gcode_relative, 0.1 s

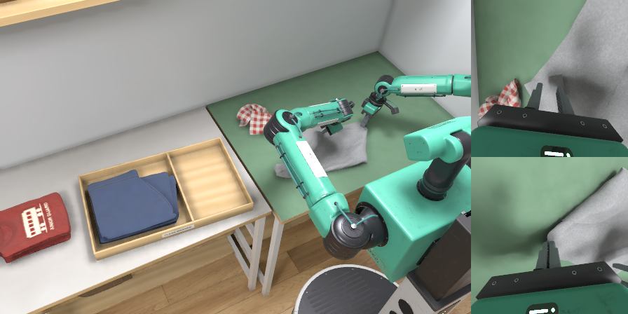R 609 -315 819, 0 21 -98, -40 90 19, 2. L 654 -117 841, 45 -5 -89, -89 -6 -45, 29. Base. Camera -319 820 2166, 57 -30 -76, -45 -89 3

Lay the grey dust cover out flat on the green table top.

T1 G91 G1 X0.0 Y0.0 Z0.0 A0.0 B0.0 C0.0 S2.3
T2 G91 G1 X-7.2 Y-3.0 Z-2.1 A0.4 B-2.8 C0.2 S32.0
